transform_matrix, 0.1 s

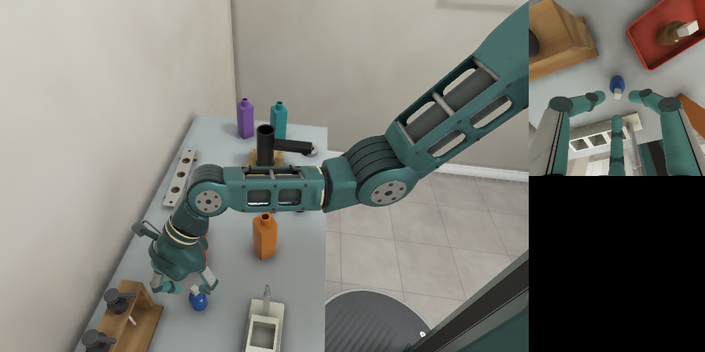R 384 420 122, 0 -1 -100, -22 -97 1, 41, tips 0 -29 152, 25 14 153, -25 14 152. Base. Camera 90 520 713, 48 -50 -72, -71 -70 1
matrix: 0.975 -0.223 0.001 0.384 -0.223 -0.975 -0.006 0.420 0.002 0.005 -1.000 0.122; gripper: 0.041; thumb: 0.000 -0.029 0.152; index: 0.025 0.014 0.153; middle: -0.025 0.014 0.152
base: 0.000 0.000 0.000

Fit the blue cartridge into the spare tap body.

matrix: 0.974 -0.225 0.000 0.385 -0.225 -0.974 -0.003 0.419 0.001 0.003 -1.000 0.115; index: 0.025 0.014 0.152
